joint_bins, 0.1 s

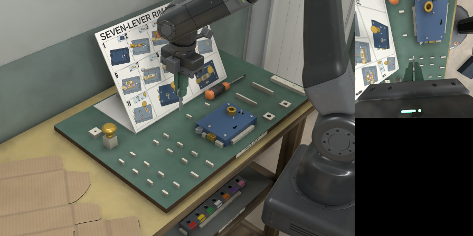R joints -8 27 98 0 54 109, 483 -9 993, 0 0 -100, -98 20 0, 4. Torso joints 480. Base. Camera -36 885 1694, 40 -68 -61, -85 -52 2

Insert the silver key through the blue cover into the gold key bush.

134 121 138 128 125 122 0 128 128 128 128
